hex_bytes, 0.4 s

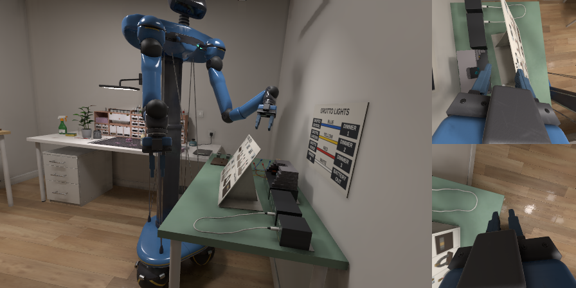R -181 244 630, 12 95 -31, -96 3 -28, 22. L 252 91 1004, -24 82 -52, -91 -1 41, 54. Base. Camera 422, 2 20 98, 100 -8 0

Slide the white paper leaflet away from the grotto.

800800800800800800C4E7E683987A7318115E16CF800800800
